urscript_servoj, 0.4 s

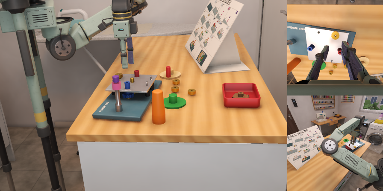R joints -10 111 65 116 59 102 88, 445 -304 119, 0 0 -100, 36 93 0, 38. Torso joints 592. Base. Camera 253 -1428 473, 20 90 -40, 97 -24 -6
servoj([-0.1780, 1.9354, 1.1270, 2.0211, 1.0381, 1.7780, 1.5287])
rq_move(174)
set_torso([0.592])
set_base([0.000, 0.000, 0.0000])

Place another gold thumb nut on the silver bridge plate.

servoj([-0.1470, 1.9808, 1.3133, 1.7651, 1.1113, 1.7240, 0.9676])
